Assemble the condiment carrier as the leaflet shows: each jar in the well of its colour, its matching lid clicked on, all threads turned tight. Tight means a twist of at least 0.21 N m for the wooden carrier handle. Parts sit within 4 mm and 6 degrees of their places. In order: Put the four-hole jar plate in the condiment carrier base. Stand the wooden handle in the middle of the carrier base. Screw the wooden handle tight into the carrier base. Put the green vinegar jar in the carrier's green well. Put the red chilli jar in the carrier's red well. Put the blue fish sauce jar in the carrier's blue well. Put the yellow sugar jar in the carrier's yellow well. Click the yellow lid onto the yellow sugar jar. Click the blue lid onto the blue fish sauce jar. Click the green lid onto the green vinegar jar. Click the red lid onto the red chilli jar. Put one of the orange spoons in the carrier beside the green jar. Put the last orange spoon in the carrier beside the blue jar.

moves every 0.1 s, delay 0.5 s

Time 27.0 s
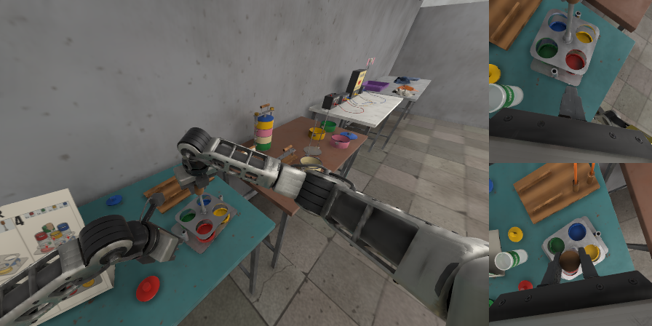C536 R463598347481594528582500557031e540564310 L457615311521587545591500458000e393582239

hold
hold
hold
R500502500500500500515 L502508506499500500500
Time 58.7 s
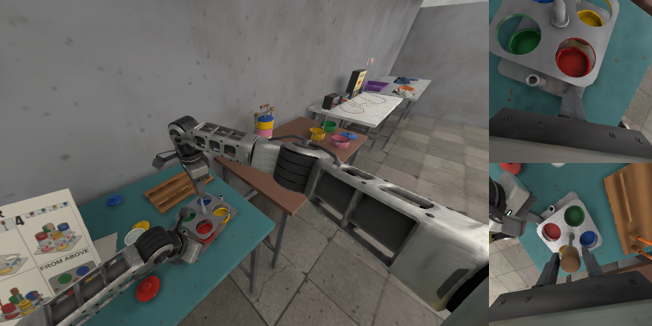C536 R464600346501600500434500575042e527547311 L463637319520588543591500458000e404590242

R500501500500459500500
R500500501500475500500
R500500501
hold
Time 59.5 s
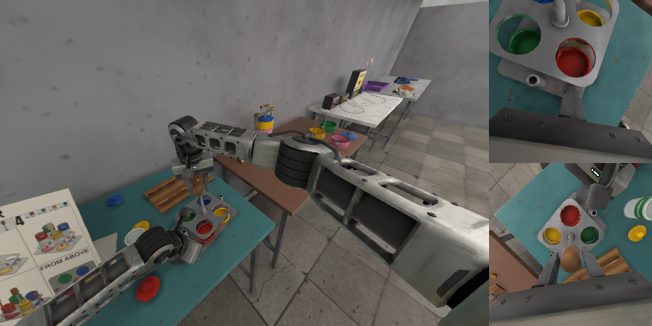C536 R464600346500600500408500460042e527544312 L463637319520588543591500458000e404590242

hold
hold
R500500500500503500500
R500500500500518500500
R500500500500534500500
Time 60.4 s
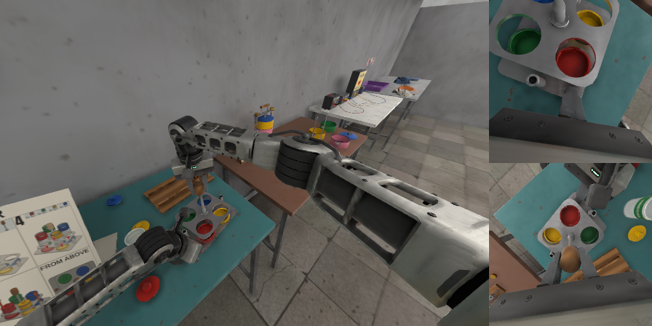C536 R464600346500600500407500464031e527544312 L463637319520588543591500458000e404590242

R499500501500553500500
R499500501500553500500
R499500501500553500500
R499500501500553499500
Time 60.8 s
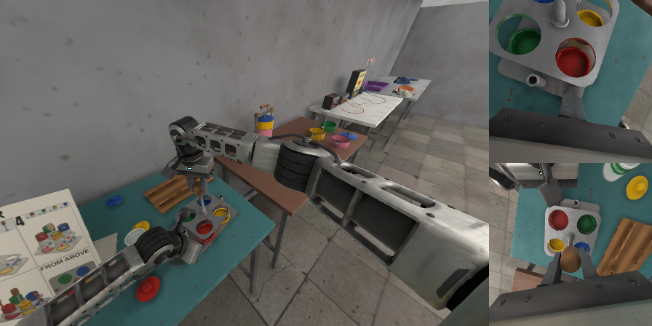C536 R464600346500600500405500531031e527546312 L463638319520588543591500458000e404590242

R499500501500553499500e498505497
R499500501500553499500
R499500501500553500500
R499500501500553500500
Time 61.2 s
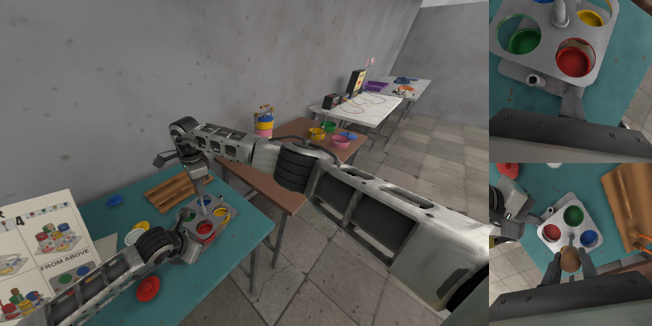C536 R464600346500600500454500589031e527547312 L463638319520588543591500458000e404590242

R499500501500553500500
R499500501500553500500
R499500501500553500500
R499500501500553499500
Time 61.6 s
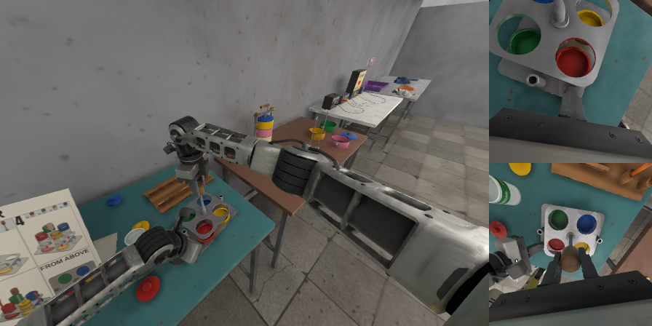C536 R464600346500600500531500595031e527549311 L463638319520588543591500458000e404590242

R500500501500553499500e496505497
R500500501500553500500
R500500501500553500500
R500500501500553499500
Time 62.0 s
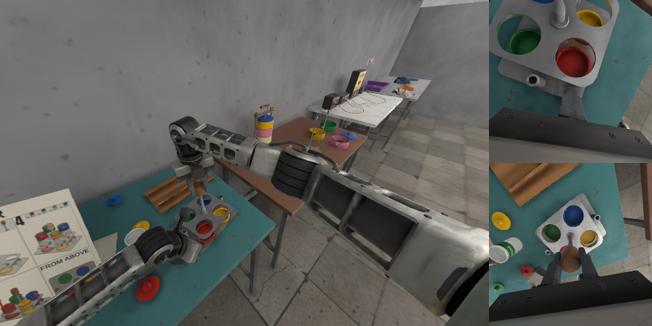C536 R464600346500600500589500546031e526550311 L463638319520588543591500458000e404590242

R500500501500554500500
R499500500500554500500
R499500501500551500500
R499501500499543500500
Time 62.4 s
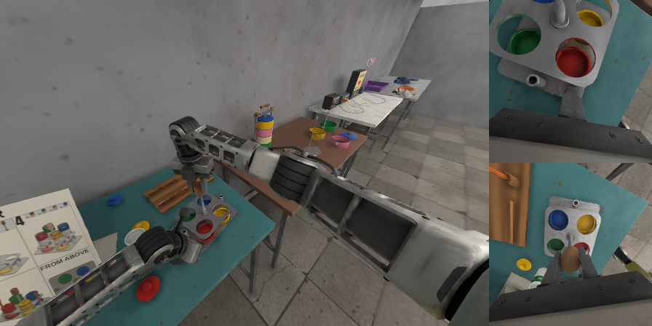C536 R464600346500600500595500470031e526552310 L463638319520588543591500458000e404590242

R499501501500527500500
hold
hold
R500501501500502500500
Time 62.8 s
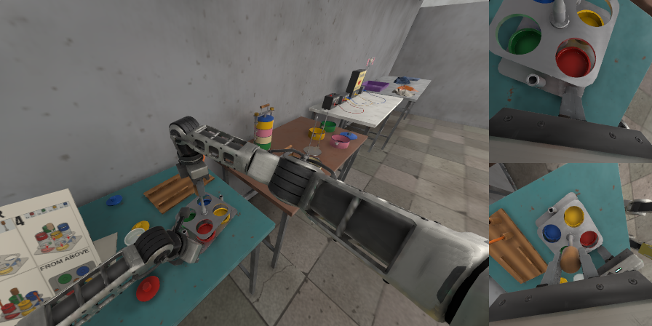C536 R464600346501600500548500412031e525554309 L463638319520588543591500458000e404590242

hold
R500501501500502500519
hold
hold
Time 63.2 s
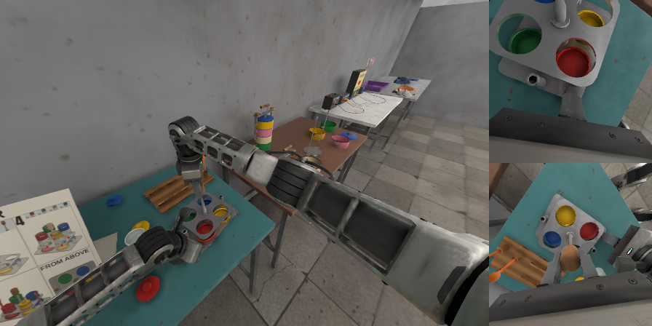C536 R464600346500600500519500402031e524554309 L463638319520588543591500458000e404590242

hold
R500500500500498500500
R500500500500484500500
R500500501500468500500e498499501
R499500501500457500500
R499501500499452500500
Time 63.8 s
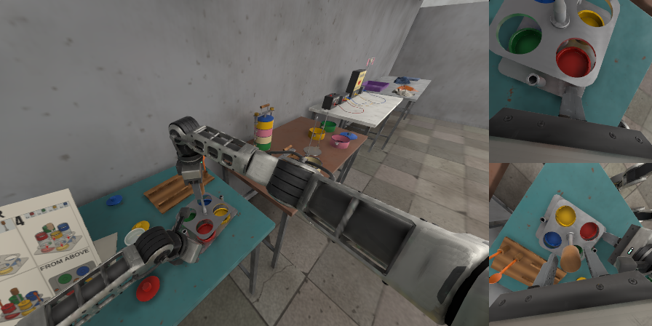C536 R464600346500600500517500402050e524554308 L463638319520588543591500458000e404590242

R500501501500450500500
R500501501500450500500
R500500500500450500500
R500500500500450500500
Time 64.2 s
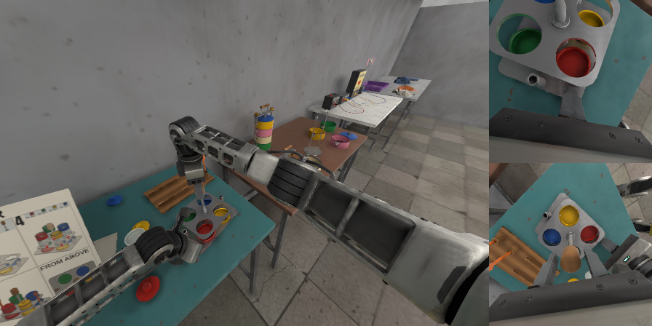C536 R464600346500600500540500408050e525554309 L463638319520588543591500458000e404590242

R500500500499450500500
R500500501499450500500
R500500501500450500500
R500501501500451500500
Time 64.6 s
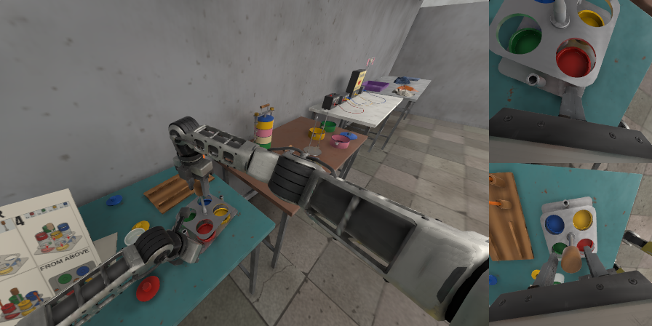C536 R464600346500600500591500458050e525552309 L463638319520588543591500458000e404590242

R500501500500454500500
R500499500500460501500e501501501
R500488501500476500500
R499477501500491501500
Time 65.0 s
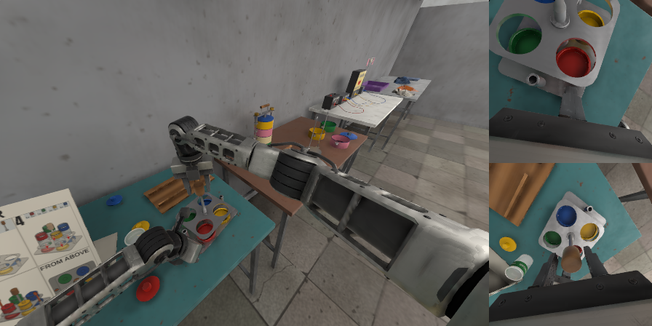C536 R464600346501600499595500531050e526550310 L463638319520588543591500458000e404590242

R496467502502498505500
R493462503504499509500
R485463506506498513500
R478467509507497515540
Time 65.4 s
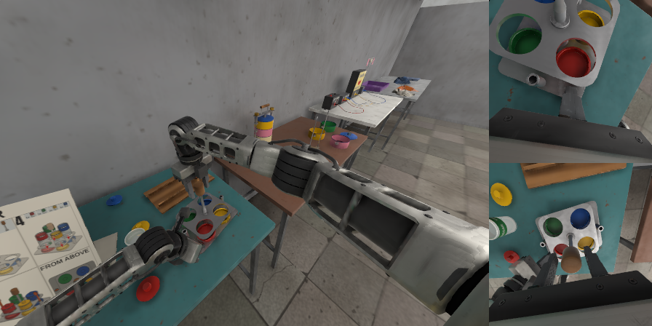C536 R464600346500600500556500583050e527549311 L463638319520588543591500458000e404590242

R474470511507497515540
R472471512507497515540
R472472511507497515521
R475473510507497514500
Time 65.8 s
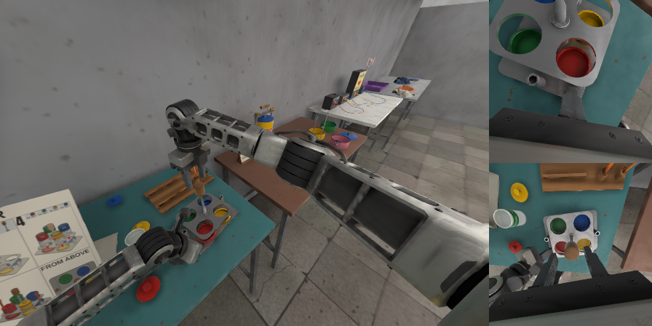C536 R462587347493600503548500588050e529545313 L463638319520588543591500458000e404590242

R481478508506498511500
R487484506504498508500
R493492503502499504500
hold
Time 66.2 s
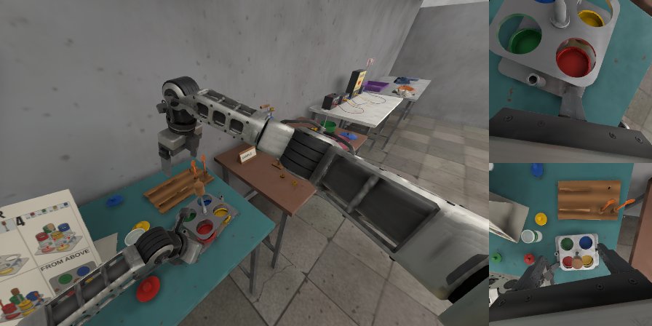C536 R452573351471595513544501590098e530541314 L463638319520588543591500458000e404590242

hold
hold
L499496497
L498486495
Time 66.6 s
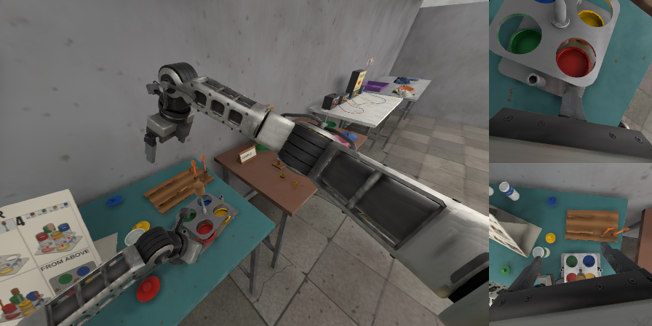C536 R444563354456587519540500592110e529539314 L463638319520588543591500458000e404590242

L497476490
L496475481
L495479472
R500500500 L495483466500500500540
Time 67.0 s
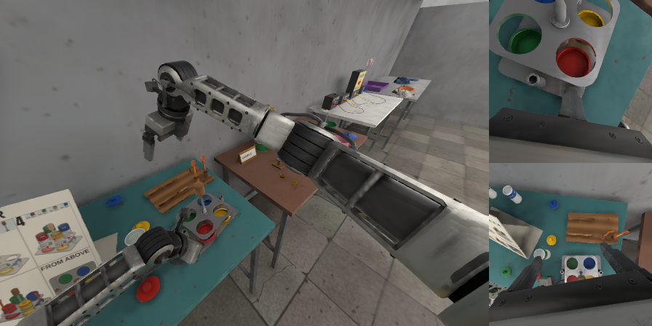C536 R443563354455587520540500592110e529539313 L463638319520588543591500458000e404590242

L494484463500500500540
L494485463500500500540
L496488470500500500540
L497492479500500500540
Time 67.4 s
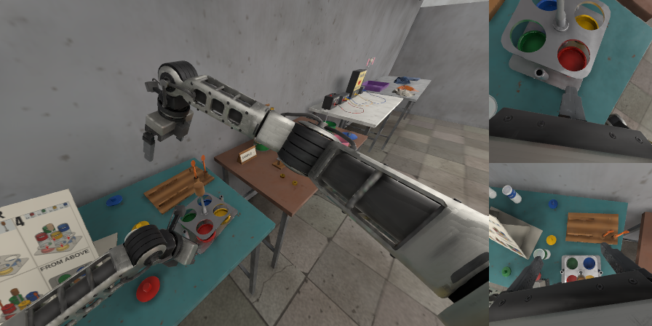C536 R443563354455587520540500592110e529539313 L462630314520589542591500458000e400588240

L498496489499500500530
hold
hold
hold
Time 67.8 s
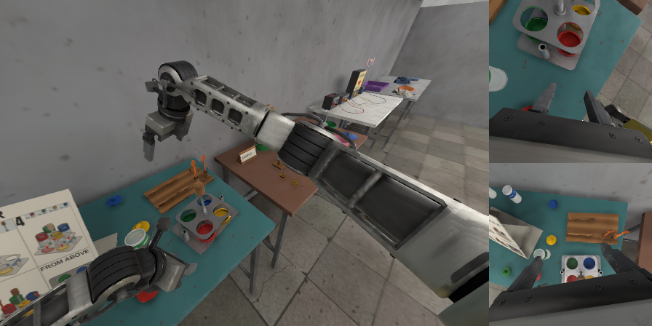C536 R443563354455587520540500592110e529539313 L459623299520588543591500458058e393585231

L496496509499496500470
L490491518498491500500
L481487524498486500500
L473485526497483501500
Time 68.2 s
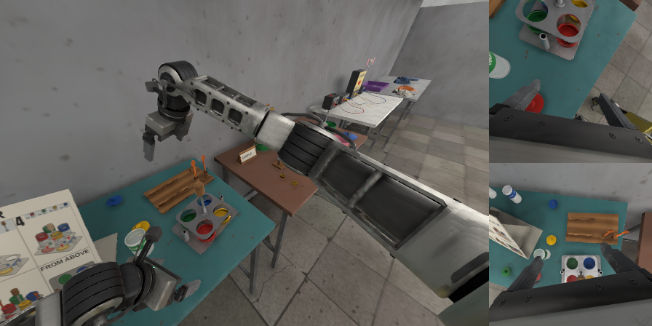C536 R443563354455587520540500592110e529539313 L458620293520589542591500458110e391583227

L466484523496482501500
L461486519496482500500
L458489514497481500500
L457493512498481501500
